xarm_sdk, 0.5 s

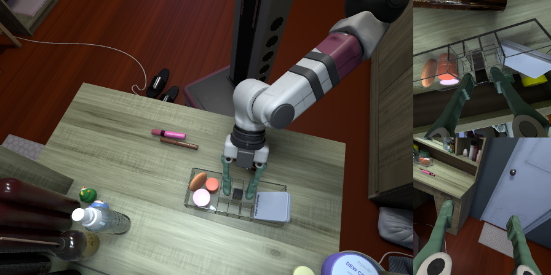R 488 -319 234, 54 79 -29, 83 -56 5, 100. L 341 551 70, 40 50 -77, -76 65 2, 32. Camera 444 629 612, -17 -38 -91, -88 48 -4
right.set_servo_cartesian([487.5, -318.9, 233.9, 169.7, -72.8, 66.0])
right.set_gripper_position(850)
left.set_servo_cartesian([340.7, 551.2, 69.8, 178.3, 39.3, -131.3])
left.set_gripper_position(276)

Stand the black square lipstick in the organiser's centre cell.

right.set_servo_cartesian([487.5, -318.9, 234.0, 169.7, -72.8, 66.0])
left.set_servo_cartesian([317.3, 523.7, 106.7, 178.3, 39.4, -131.3])
left.set_gripper_position(386)
